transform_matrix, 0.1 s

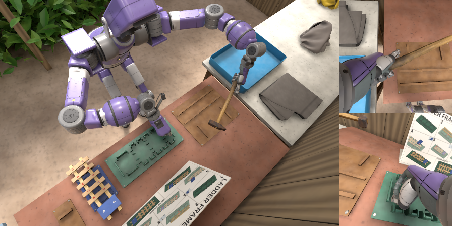R 540 -44 835, -2 25 -97, 99 -12 -5, 0, tips 17 39 106, 20 51 108, 7 45 65, -10 42 57. L 535 363 907, -44 -56 -70, -72 -25 65, 0, tips 64 -97 79, 22 -38 63, 5 -41 52, -12 -41 47. Base. Camera 781 -295 1770, -30 31 -90, 60 79 8
right matrix: 0.133 0.991 -0.019 0.540 0.961 -0.124 0.247 -0.044 0.242 -0.051 -0.969 0.835; gripper: 0.000; thumb: 0.017 0.039 0.106; index: 0.020 0.051 0.108; middle: 0.007 0.045 0.065; ring: -0.010 0.042 0.057
left matrix: 0.540 -0.715 -0.443 0.535 -0.790 -0.249 -0.561 0.363 0.290 0.653 -0.700 0.907; gripper: 0.000; thumb: 0.064 -0.097 0.079; index: 0.022 -0.038 0.063; middle: 0.005 -0.041 0.052; ring: -0.012 -0.041 0.047
base: 0.000 0.000 0.000

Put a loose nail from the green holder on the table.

right matrix: 0.124 0.992 -0.018 0.542 0.965 -0.116 0.235 -0.049 0.231 -0.047 -0.972 0.838; thumb: 0.018 0.043 0.104; index: 0.020 0.048 0.105; ring: -0.010 0.041 0.058
left matrix: 0.537 -0.723 -0.435 0.535 -0.785 -0.239 -0.572 0.363 0.309 0.648 -0.696 0.908; thumb: 0.064 -0.095 0.080; index: 0.022 -0.039 0.058; middle: 0.005 -0.045 0.052; ring: -0.012 -0.042 0.046
